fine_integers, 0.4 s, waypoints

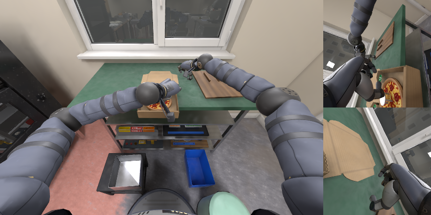R 795 -155 68, 39 -11 -91, 76 60 25, 38, tips 15 10 114, 15 84 115, 6 44 74, -10 40 66, -21 39 60. L 545 -43 95, 56 3 -83, -51 80 -31, 15, tips 17 -25 107, 17 -66 108, 6 -44 74, -10 -40 66, -21 -39 59. Base. Head 0 46. Camera 131 0 442, 70 0 -72, 0 -100 0
79476,-15512,6764,12455,24282,1107,3831,1473,1041,11408,1518,8363,11498,640,4383,7438,-1007,4037,6579,-2095,3909,5971,54495,-4350,9488,-8141,24303,-2072,1531,1707,-2469,10650,1742,-6641,10756,583,-4360,7417,-965,-4019,6582,-2136,-3943,5931,0,0,0,-2,8000

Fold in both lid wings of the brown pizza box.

81084,-12983,5730,9191,24770,2531,3815,1497,1019,11345,1514,8368,11493,641,4397,7441,-1014,4033,6541,-2103,3890,5953,56790,-6695,7989,-3424,24896,-954,1034,1718,-2786,10642,1751,-6593,10751,664,-4354,7423,-1065,-4019,6582,-2136,-3843,5931,0,0,2,0,7997
